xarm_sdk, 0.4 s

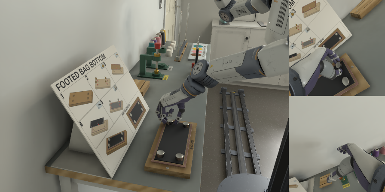R 544 -362 459, 49 66 -57, 75 -65 -11, 96, tips 15 -12 123, 21 106 124, 4 106 125, -13 107 122, -28 104 102. L 524 241 44, 0 0 -100, -96 27 0, 25, tips 14 -27 124, 23 -67 125, 7 -67 125, -10 -40 66, -21 -39 59. Base. Camera 576 1036 515, 5 -90 -43, -100 -6 2
right.set_servo_cartesian([543.9, -361.8, 458.9, -169.5, -54.3, 40.3])
right.set_gripper_position(850)
right.move_thumb(14.9, -12.0, 123.1)
right.move_index(21.1, 105.6, 124.2)
right.move_middle(3.9, 106.3, 125.3)
right.move_ring(-12.5, 106.7, 121.6)
right.move_little(-28.1, 104.4, 102.2)
left.set_servo_cartesian([524.0, 241.1, 43.6, 179.8, 0.2, -105.7])
left.set_gripper_position(221)
left.move_thumb(14.4, -26.9, 124.2)
left.move_index(23.5, -67.3, 125.1)
left.move_middle(6.9, -66.5, 125.4)
left.move_ring(-9.8, -40.4, 65.8)
left.move_little(-21.1, -38.8, 59.2)
base.move(0.0, 0.0, 0.0)

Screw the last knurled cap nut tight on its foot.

right.set_servo_cartesian([544.1, -361.7, 458.8, -169.5, -54.3, 40.3])
left.set_servo_cartesian([525.9, 240.5, 43.3, 180.0, 0.0, -53.5])
left.set_gripper_position(222)
left.move_thumb(14.6, -26.6, 124.3)
left.move_index(23.9, -67.6, 125.6)
left.move_middle(7.0, -66.1, 125.4)
left.move_ring(-9.8, -40.6, 65.5)
left.move_little(-21.6, -38.9, 58.5)
base.move(0.0, -0.1, 0.0)
